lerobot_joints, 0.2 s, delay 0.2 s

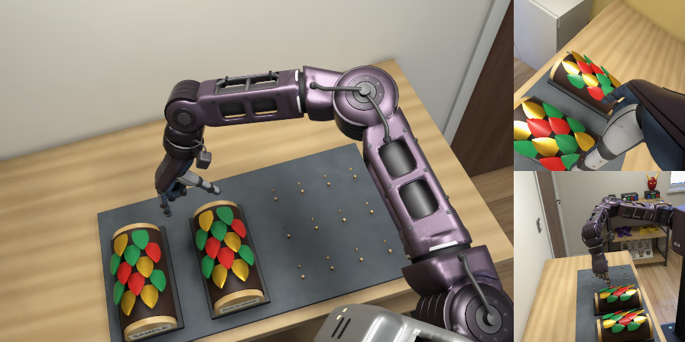R joints 109 26 -111 78 125 -67 -15, 519 -47 208, -32 -18 -93, 42 85 -30, 61, tips 12 -10 103, 13 89 104, 5 37 62, -8 34 56, -18 33 50. Torso joints 679. Base. Camera 70 112 961, 46 -32 -83, -66 -75 -8
{"j1.pos": 109.2, "j2.pos": 26.4, "j3.pos": -110.6, "j4.pos": 77.7, "j5.pos": 125.3, "j6.pos": -67.0, "j7.pos": -15.4, "grip.pos": 75, "thumb_x.pos": 12.5, "thumb_y.pos": -10.4, "thumb_z.pos": 103.3, "index_x.pos": 12.8, "index_y.pos": 89.0, "index_z.pos": 103.6, "middle_x.pos": 5.4, "middle_y.pos": 36.6, "middle_z.pos": 62.3, "ring_x.pos": -8.1, "ring_y.pos": 33.7, "ring_z.pos": 55.6, "little_x.pos": -17.7, "little_y.pos": 32.9, "little_z.pos": 49.9, "t1.pos": 679.4, "forward.pos": 0.0, "left.pos": 0.0, "turn_left.pos": 0.0}

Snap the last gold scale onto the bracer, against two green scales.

{"done": true}
